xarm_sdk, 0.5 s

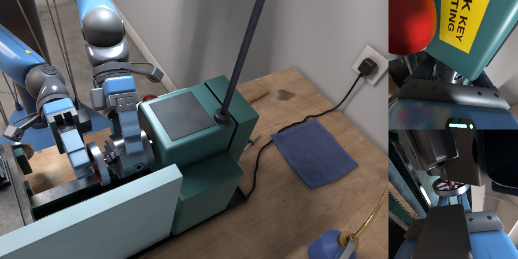R 743 -7 195, 100 1 1, -1 0 100, 22. L 744 77 199, 82 -14 -56, 57 0 82, 81. Camera 1053 -46 682, -48 41 -78, 50 85 14
right.set_servo_cartesian([742.6, -6.8, 195.2, 89.2, -0.1, 90.3])
right.set_gripper_position(196)
left.set_servo_cartesian([744.2, 77.3, 199.2, 124.3, 4.7, 83.3])
left.set_gripper_position(735)

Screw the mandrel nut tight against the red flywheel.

right.set_servo_cartesian([743.8, -8.1, 195.8, 95.2, 0.1, 90.5])
right.set_gripper_position(25)
left.set_servo_cartesian([744.4, 77.3, 198.7, 124.3, 4.8, 83.3])
left.set_gripper_position(649)
